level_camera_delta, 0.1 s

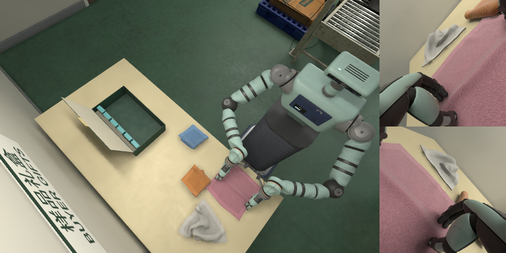R 276 1243 254, 0 100 0, -70 0 -71, 28, tips 13 19 104, 18 59 105, 3 60 104. L 425 1243 108, 0 100 -1, 70 0 71, 29, tips 13 -19 104, 18 -60 105, 3 -60 105. Base. Camera 1257, 7 91 41, 100 -7 0

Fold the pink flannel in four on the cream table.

R500504500500500500496t500506499i500496500m500498501 L499502499500500500496t500494500i500503501m500501500 B500500500
